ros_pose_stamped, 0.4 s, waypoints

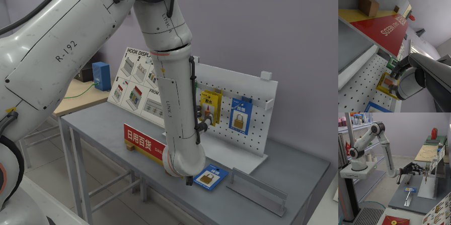R 709 10 157, 99 -13 -2, 13 99 4, 26, tips 21 44 176, 34 89 177, 9 93 178, -14 61 80, -31 59 73. Base. Camera -4 -363 542, 73 53 -43, 59 -81 1
pose: {position: {x: 0.7085, y: 0.0095, z: 0.1567}, orientation: {x: 0.060, y: 0.710, z: -0.030, w: 0.701}}
gripper: {position: 0.0260}
thumb: {thumb_x: 0.0210, thumb_y: 0.0436, thumb_z: 0.1758}
index: {index_x: 0.0337, index_y: 0.0887, index_z: 0.1773}
middle: {middle_x: 0.0094, middle_y: 0.0932, middle_z: 0.1778}
ring: {ring_x: -0.0140, ring_y: 0.0611, ring_z: 0.0797}
little: {little_x: -0.0315, little_y: 0.0591, little_z: 0.0725}
base: {forward: 0.0000, left: 0.0000, turn_left: 0.000}

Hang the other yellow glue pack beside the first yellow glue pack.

pose: {position: {x: 0.7113, y: 0.0090, z: 0.1550}, orientation: {x: 0.060, y: 0.708, z: -0.030, w: 0.703}}
gripper: {position: 0.0348}
thumb: {thumb_x: 0.0218, thumb_y: 0.0371, thumb_z: 0.1763}
index: {index_x: 0.0336, index_y: 0.0972, index_z: 0.1777}
middle: {middle_x: 0.0087, middle_y: 0.0972, middle_z: 0.1772}
ring: {ring_x: -0.0140, ring_y: 0.0584, ring_z: 0.0880}
little: {little_x: -0.0299, little_y: 0.0565, little_z: 0.0798}
base: {forward: 0.0001, left: 0.0001, turn_left: 0.000}
